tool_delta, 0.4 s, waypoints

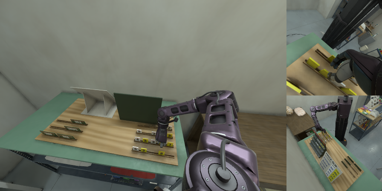R 119 603 288, 2 100 10, -17 10 -98, 18, tips 13 24 104, 20 55 105, 5 55 105, -8 34 55, -18 32 50. Base. Camera 683, 0 63 78, 100 0 0

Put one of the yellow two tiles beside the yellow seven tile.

R500495526500500499501t500500500i500501500m500500500r500500500l500501499
